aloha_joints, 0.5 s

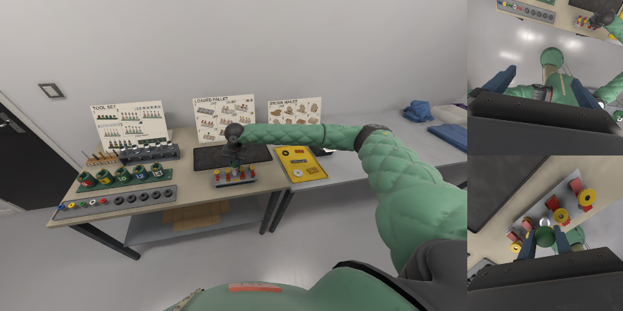R joints 70 42 -87 113 -108 86 -83, 667 -112 124, 0 -1 -100, -42 -91 1, 34. L joints 161 53 -105 111 -35 113 -116, 419 263 870, 0 0 -100, 0 -100 0, 110. Torso joints 827. Base. Head -10 45. Camera 141 -13 739, 69 -12 -71, -17 -98 0
[2.810, 0.932, -1.840, 1.944, -0.602, 1.970, -2.021, 1.00, 1.219, 0.728, -1.524, 1.981, -1.891, 1.507, -1.447, 0.31, 0.827, 0.000, 0.000, 0.000, -0.175, 0.784]

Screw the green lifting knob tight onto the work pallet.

[2.811, 0.933, -1.840, 1.945, -0.602, 1.971, -2.020, 1.00, 1.215, 0.733, -1.526, 1.988, -1.898, 1.502, -1.444, 0.00, 0.827, 0.000, 0.000, 0.000, -0.175, 0.784]
